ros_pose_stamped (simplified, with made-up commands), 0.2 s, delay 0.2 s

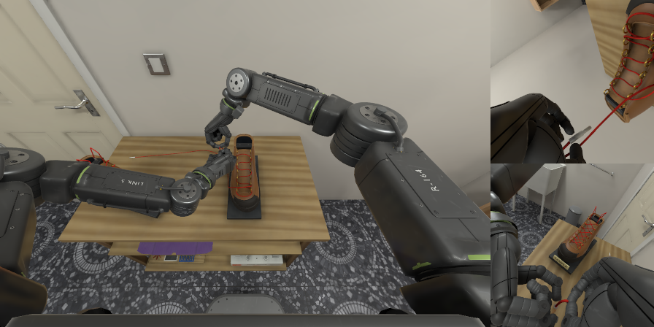R 527 78 313, -28 -13 -95, 12 98 -17, 0, tips 13 34 90, 16 42 92, 6 37 54, -9 35 48, -18 34 44. L 522 78 294, 96 19 -18, -18 98 7, 6, tips 14 -26 90, 15 -53 92, 5 -36 62, -8 -34 56, -19 -33 49. Base. Head 0 50. Camera 132 1 715, 64 0 -77, 0 -100 0
right_pose: {position: {x: 0.5270, y: 0.0784, z: 0.3131}, orientation: {x: -0.072, y: -0.985, z: 0.075, w: 0.136}}
right_gripper: {position: 0.0000}
right_thumb: {thumb_x: 0.0134, thumb_y: 0.0337, thumb_z: 0.0899}
right_index: {index_x: 0.0161, index_y: 0.0420, index_z: 0.0916}
right_middle: {middle_x: 0.0058, middle_y: 0.0369, middle_z: 0.0543}
right_ring: {ring_x: -0.0088, ring_y: 0.0353, ring_z: 0.0481}
right_little: {little_x: -0.0180, little_y: 0.0345, little_z: 0.0437}
left_pose: {position: {x: 0.5220, y: 0.0779, z: 0.2943}, orientation: {x: -0.048, y: 0.767, z: 0.085, w: 0.634}}
left_gripper: {position: 0.0056}
left_thumb: {thumb_x: 0.0143, thumb_y: -0.0263, thumb_z: 0.0901}
left_index: {index_x: 0.0149, index_y: -0.0527, index_z: 0.0919}
left_middle: {middle_x: 0.0048, middle_y: -0.0362, middle_z: 0.0619}
left_ring: {ring_x: -0.0085, ring_y: -0.0338, ring_z: 0.0556}
left_little: {little_x: -0.0185, little_y: -0.0334, little_z: 0.0493}
base: {forward: 0.0000, left: 0.0000, turn_left: 0.000}
head: {pan: 0.001, tilt: 0.874}

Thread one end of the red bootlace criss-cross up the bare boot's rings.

right_pose: {position: {x: 0.5269, y: 0.0785, z: 0.3131}, orientation: {x: -0.072, y: -0.985, z: 0.075, w: 0.136}}
right_gripper: {position: 0.0006}
right_thumb: {thumb_x: 0.0153, thumb_y: 0.0384, thumb_z: 0.0877}
right_index: {index_x: 0.0166, index_y: 0.0374, index_z: 0.0887}
right_middle: {middle_x: 0.0058, middle_y: 0.0369, middle_z: 0.0542}
right_ring: {ring_x: -0.0089, ring_y: 0.0355, ring_z: 0.0479}
right_little: {little_x: -0.0173, little_y: 0.0336, little_z: 0.0443}
left_pose: {position: {x: 0.5214, y: 0.0776, z: 0.2944}, orientation: {x: -0.047, y: 0.767, z: 0.086, w: 0.634}}
left_gripper: {position: 0.0000}
left_thumb: {thumb_x: 0.0143, thumb_y: -0.0305, thumb_z: 0.0903}
left_index: {index_x: 0.0149, index_y: -0.0475, index_z: 0.0919}
left_middle: {middle_x: 0.0047, middle_y: -0.0362, middle_z: 0.0620}
left_ring: {ring_x: -0.0085, ring_y: -0.0338, ring_z: 0.0558}
left_little: {little_x: -0.0179, little_y: -0.0329, little_z: 0.0498}
head: {pan: -0.001, tilt: 0.873}
